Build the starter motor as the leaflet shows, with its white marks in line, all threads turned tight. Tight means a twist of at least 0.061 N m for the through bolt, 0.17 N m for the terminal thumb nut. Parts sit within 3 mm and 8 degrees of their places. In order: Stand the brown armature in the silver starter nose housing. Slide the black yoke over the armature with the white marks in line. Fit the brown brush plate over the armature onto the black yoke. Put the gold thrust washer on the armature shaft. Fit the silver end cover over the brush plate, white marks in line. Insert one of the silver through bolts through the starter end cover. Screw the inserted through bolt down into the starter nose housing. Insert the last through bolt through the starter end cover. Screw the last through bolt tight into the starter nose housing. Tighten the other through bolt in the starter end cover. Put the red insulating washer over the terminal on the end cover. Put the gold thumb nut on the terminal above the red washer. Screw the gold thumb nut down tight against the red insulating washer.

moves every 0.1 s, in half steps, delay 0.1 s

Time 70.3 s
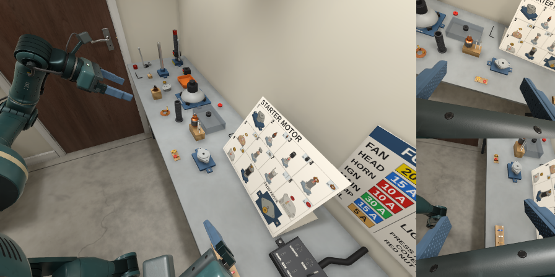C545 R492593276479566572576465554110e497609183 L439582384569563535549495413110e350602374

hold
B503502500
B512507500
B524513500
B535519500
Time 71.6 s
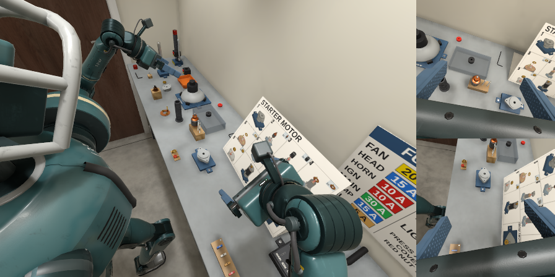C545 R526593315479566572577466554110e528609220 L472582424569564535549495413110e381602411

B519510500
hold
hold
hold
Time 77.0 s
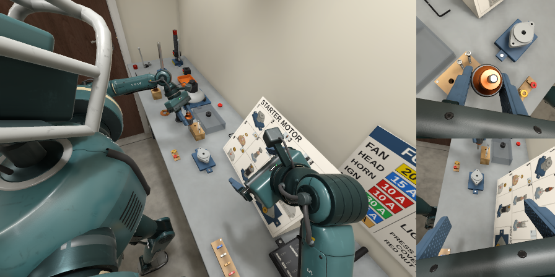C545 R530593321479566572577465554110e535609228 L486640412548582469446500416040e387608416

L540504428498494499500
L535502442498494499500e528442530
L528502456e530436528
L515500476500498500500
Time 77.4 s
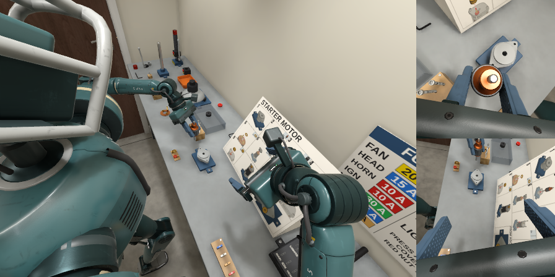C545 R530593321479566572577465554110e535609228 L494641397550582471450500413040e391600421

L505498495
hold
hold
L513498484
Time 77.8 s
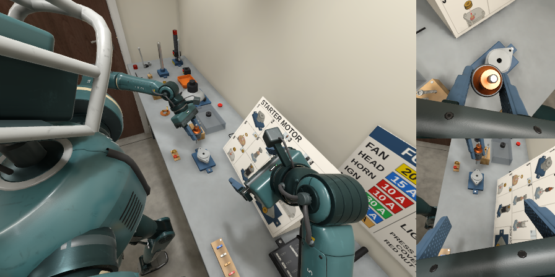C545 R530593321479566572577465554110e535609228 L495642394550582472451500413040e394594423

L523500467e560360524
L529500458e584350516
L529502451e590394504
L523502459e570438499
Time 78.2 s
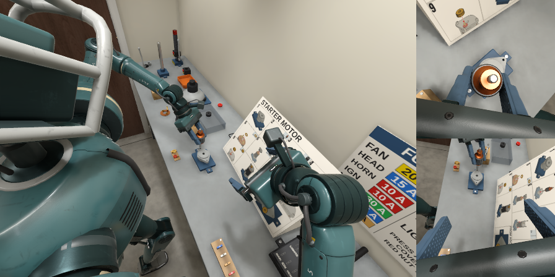C545 R530593321479566572577465554110e535609228 L500642386550582472451500413040e405572427

L515506471e550470496
L509502485e524488498
L501500496e506498499
L500498500500500500500e500502500
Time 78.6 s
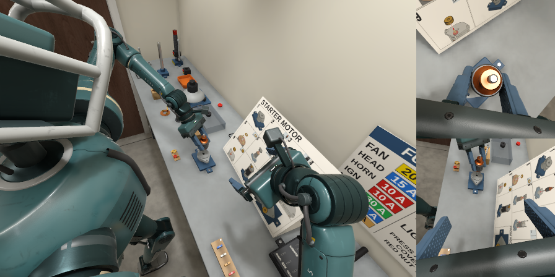C545 R530593321479566572577465554110e535609228 L503643381550582472452500413040e417562426

hold
L500498500
hold
L500498498
hold
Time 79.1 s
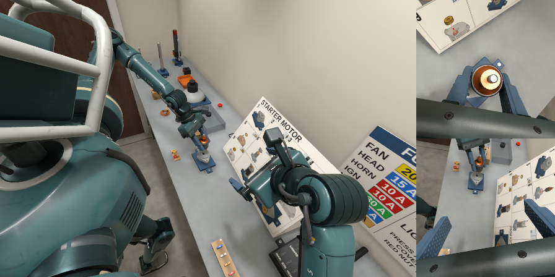C545 R530593321479566572577465554110e535609228 L503643381550582472452500412040e417563426

L500502498
L500504498
L500504500
L500504500
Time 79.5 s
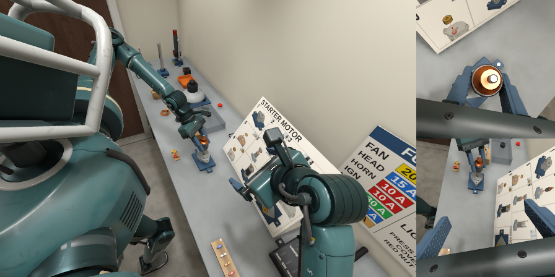C545 R530593321479566572577465554110e535609228 L503644381550582472452500413040e418563426

L500504500
L500504500
L500506500
L498510500
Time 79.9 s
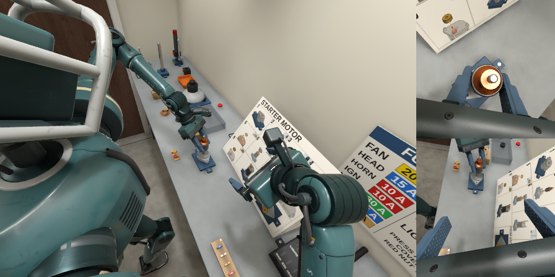C545 R530593321479566572577465554110e535609228 L503646381550582472452500412040e418563427

L500510500
L500510500
L500510498
L498508499
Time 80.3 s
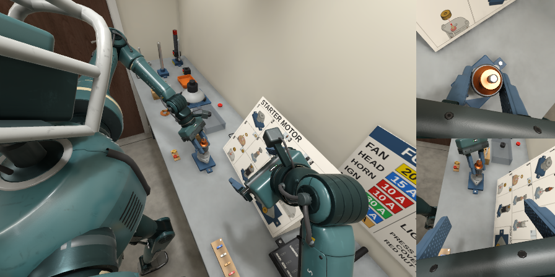C545 R530593321479566572577465554110e535609228 L503648381550582472452500412040e420563427

L498508500
L500510500
L500510500
L500508500500502500500
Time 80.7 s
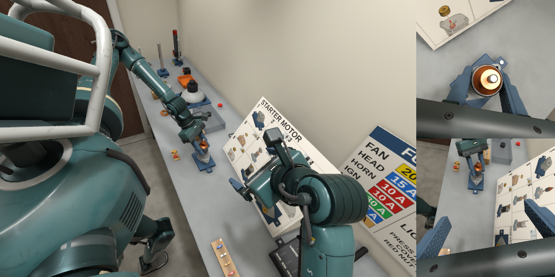C545 R530593321479566572577465554110e535609228 L503651381550582472452500412039e421564427

L500506500
L498506499
hold
hold
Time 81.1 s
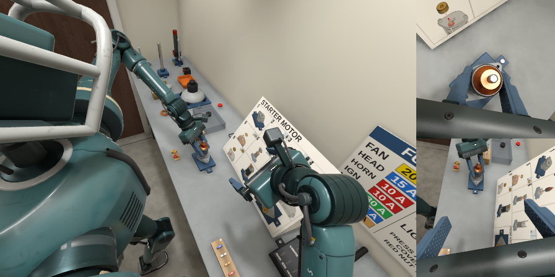C545 R530593321479566572577465554110e535609228 L503652381550582472451500413040e422565427

hold
hold
L500500500500500500510
hold
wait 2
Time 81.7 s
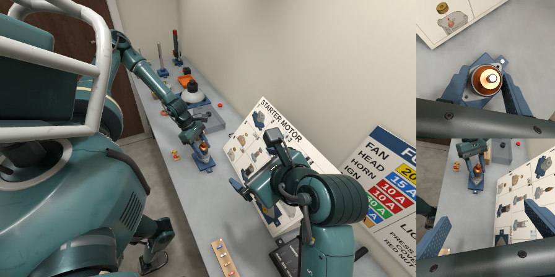C545 R530593321479566572577465554110e535609228 L503652381550582472451500413049e422565427

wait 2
L489480507
L479458514500498500500
L473446517
L475448517
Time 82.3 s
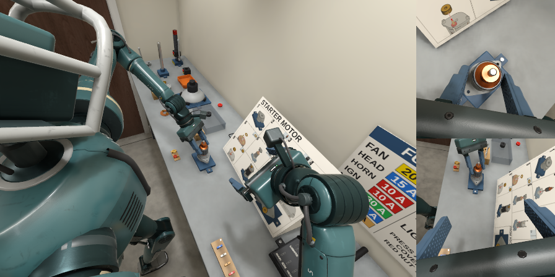C545 R530593321479566572577465554110e535609228 L501648383550582472452500413049e416565427

L486460520500498500500e433556496
L496472524500496498500e441588496
L502478526499496496500e451632492
L511474536496490491500e462650479
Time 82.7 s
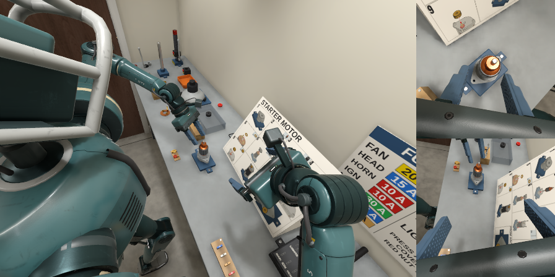C545 R530593321479566572577465554110e535609228 L497639387551582473453500412049e400578426

L520468555494482483500e470614472
L532470570495478479500e482562480
L548478575494476477500e500528492
L558484574492474477500e511510501
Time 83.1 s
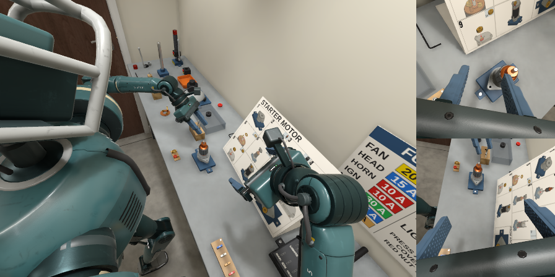C545 R530593321479566572577465554110e535609228 L502632398563574476463501407049e393602422

L560492567492476477500
L553496557495480481500
L544498543496484484500
L527498526498490490500
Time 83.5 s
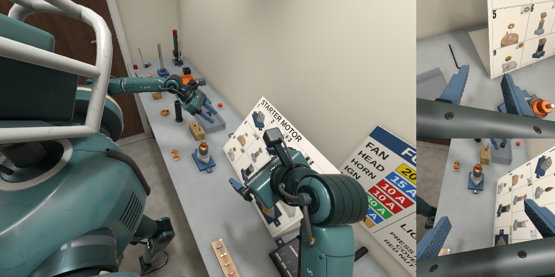C545 R530593321479566572577465554110e535609228 L514630413577561484479500402049e397604422

L511500510
L502500501500498498500
hold
hold
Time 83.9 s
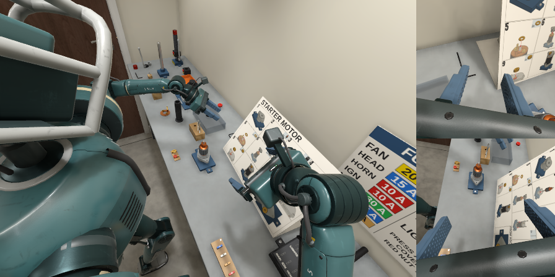C545 R530593321479566572577465554110e535609228 L518629416581557487484500401049e399607422

B500498500
B500493500
B501487500
B501481500
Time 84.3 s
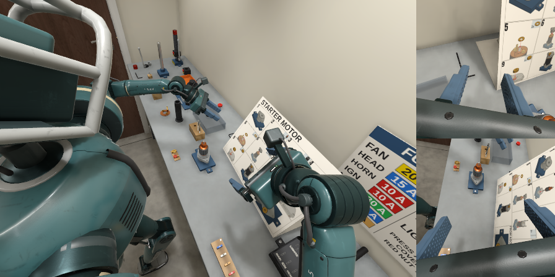C545 R531593320479566572577465554110e535609227 L518630415581557487484500401049e399607421

B502476500
B502471500
B503468500
B503466500
